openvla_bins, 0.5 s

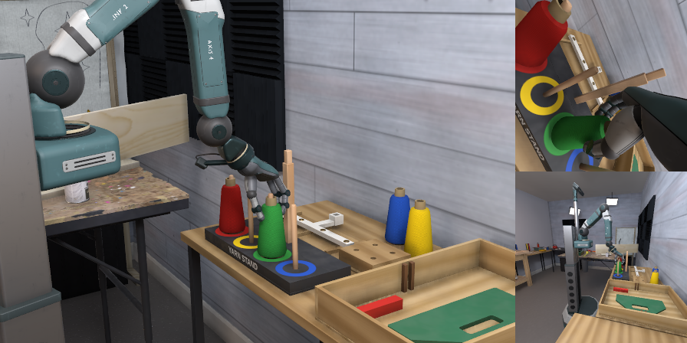R 30 91 1502, 24 97 1, 72 -19 67, 43, tips 15 15 124, 24 74 125, 6 74 125. Base. Camera 612, -3 -97 -26

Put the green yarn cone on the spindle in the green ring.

128 128 128 128 128 128 183 128 117 128 128 141 128 128 141 128 128 128 128
